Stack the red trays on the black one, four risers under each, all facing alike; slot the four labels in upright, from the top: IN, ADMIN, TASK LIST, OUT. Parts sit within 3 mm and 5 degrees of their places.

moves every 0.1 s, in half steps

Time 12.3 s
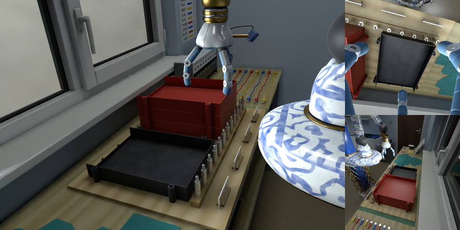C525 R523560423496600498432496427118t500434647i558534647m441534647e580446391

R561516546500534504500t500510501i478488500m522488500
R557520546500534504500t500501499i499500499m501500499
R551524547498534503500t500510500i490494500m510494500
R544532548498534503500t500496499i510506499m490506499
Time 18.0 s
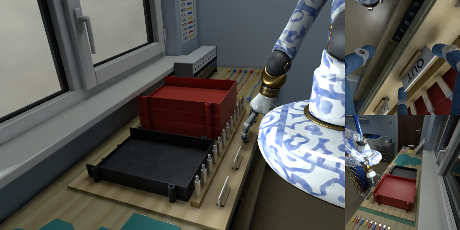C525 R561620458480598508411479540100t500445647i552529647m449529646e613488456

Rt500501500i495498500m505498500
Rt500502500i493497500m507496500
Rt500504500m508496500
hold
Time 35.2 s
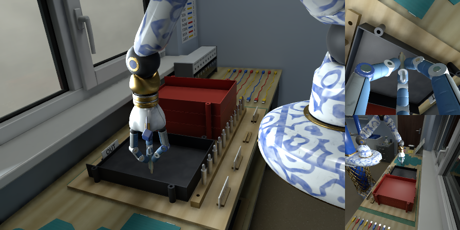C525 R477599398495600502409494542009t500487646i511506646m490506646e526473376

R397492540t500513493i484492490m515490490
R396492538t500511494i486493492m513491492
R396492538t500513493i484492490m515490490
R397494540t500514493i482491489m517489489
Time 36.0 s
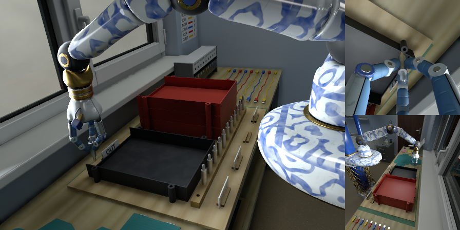C525 R434598415496600501409495542008t500488646i510506646m490506646e507503389

R489524503
Rt500512494i484492491m515490491
Rt500510495i487494493m512491493
hold
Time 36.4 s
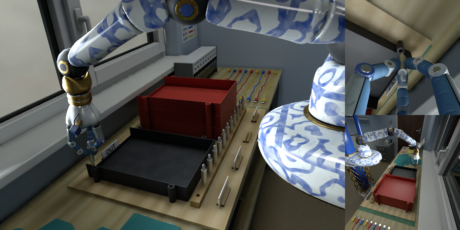C525 R432601415494600501409494542008t500488646i511506646m490506646e506506390

Rm512491492
R500504500501500498500
R500508500502500497500
R500510500502500497500
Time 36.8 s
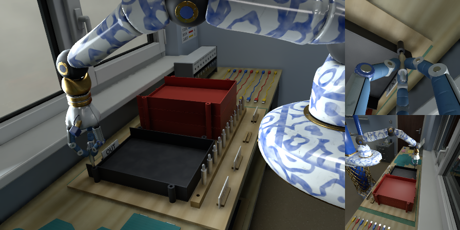C525 R432602415495600502409495542009t500488646i511506646m490506646e506507389

R500510500
R500510500
R500508500
R500508500
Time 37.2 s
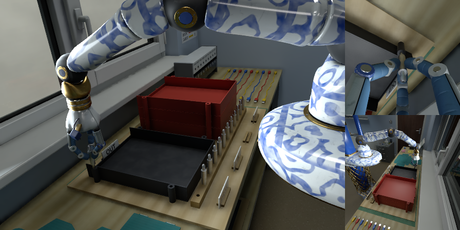C525 R432604415496600502409496542009t500488646i511506646m490506646e505509390

R500508500
R500510500
R500510500
R502510501
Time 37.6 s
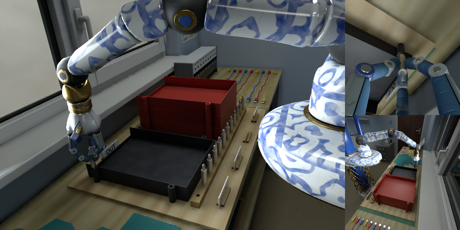C525 R432606415496600502409496542009t500488646i511506646m490506646e505511390

R502508501
hold
R500502500
hold
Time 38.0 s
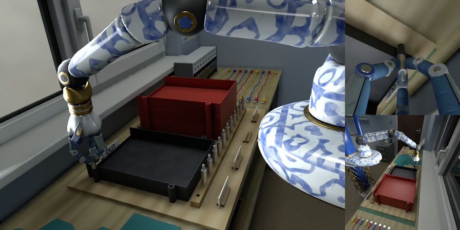C525 R432608415496600502409496542009t500488646i511506646m490506646e505511390

hold
Rt500508496i490496494m509493494
Rt500503499i496499499m503497499
Rt500499500i501500500m499500500
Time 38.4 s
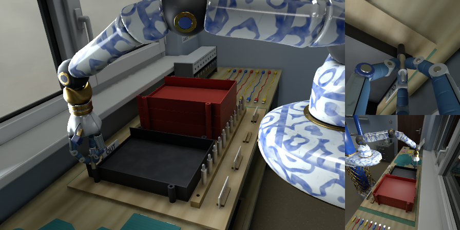C525 R432608415496600502409496542010t500487647i511506647m489507647e505511390

Rt500499500i501500500m499501500
Rt500498500i501501500m499501500
Rt500498500i502501500m498501500
Rt500497500i503502500m497501500
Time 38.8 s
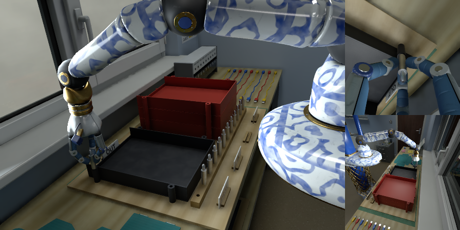C525 R432608415496600502409496542014t500485647i513507647m487508647e505511390

hold
Rm498501500
hold
R500496500t500498500i502501500m498501500
R501476498
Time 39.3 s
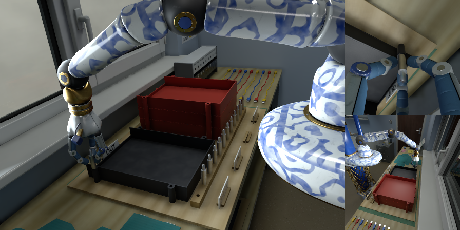C525 R432608415496600502409496542020t500482647i516509647m485509647e505511390

R503454499i501501500e504474489
R505430498
R515418497
R549444491
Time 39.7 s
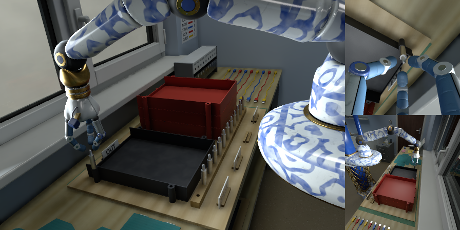C525 R434594415496600502409495541022t500481647i517509647m483509647e508501387

R582480484
R600502478500500500500
R604510478
R604512478500502500500
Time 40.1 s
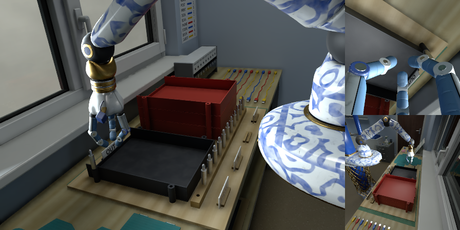C525 R451592411495600502409494541022t500481647i517509647m483509647e517483381

R602514477
R604514478500500500500
R601512479
R601512479e540460495
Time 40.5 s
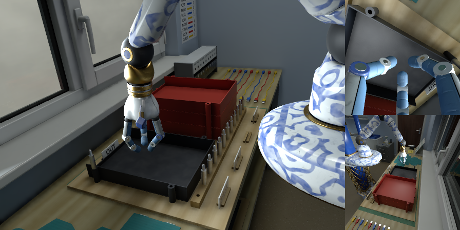C525 R476595406494600503409493542022t500481647i517509647m483509647e527471380

R602512477498500499500e538464498
R604514478
R601514479500500500500
R597514479
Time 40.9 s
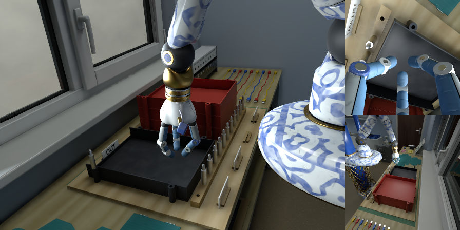C525 R498598401493600503409492541022t500481647i517509647m483509647e536463381

R586516482
R557526489
R531532494
R511522497
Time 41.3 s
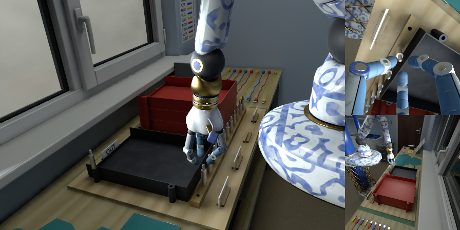C525 R511602399493600503409492541022t500481647i517509647m483509647e536462387

hold
hold
hold
R501522503
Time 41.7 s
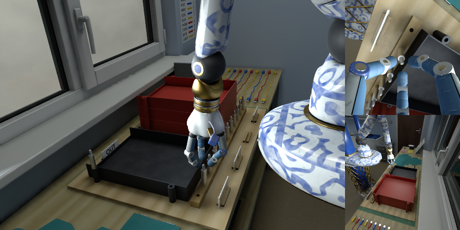C525 R511604398493600503409493541022t500481647i517509647m483509647e536463388

R500544504501500503500
R498548503
R500540500500500500500
R501524498
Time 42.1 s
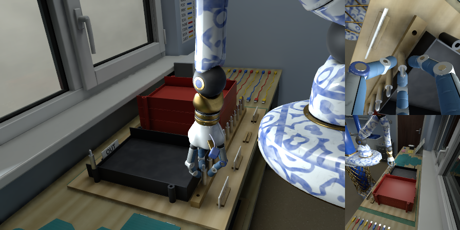C525 R511613399493600503409492541022t500481647i517509647m483509647e528470396

hold
hold
Rt500503500i497498500m503499500
Rt500505500i495497500m505497500
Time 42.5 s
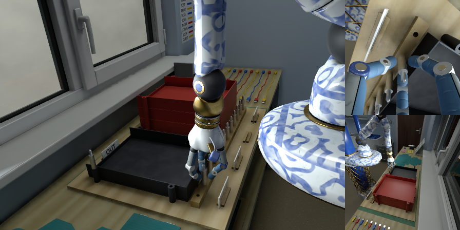C525 R512614399493600503409492541022t500481647i516509647m483509647e527471397

Rt500505500
Rt500505500i495497500m505497500
Rt500505500i495497500m505497500
Rt500501499i498499499m502499499
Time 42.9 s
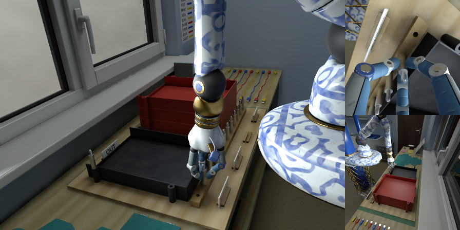C525 R511614399493600503409492541011t500486647i512507648m488507648e527471397

Rt500506497i491495495m509495495
Rt500512493i485491489m516491489
R500496500t500515492i481489487m519489487
R500476500
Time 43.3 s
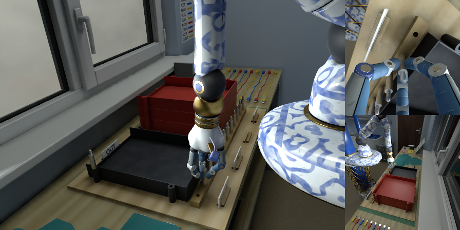C525 R511614399493600503409492541009t500487646i510506646m489506646e528471397

R498452503
R486436520
R472436542498498499500
R455458567498496499500
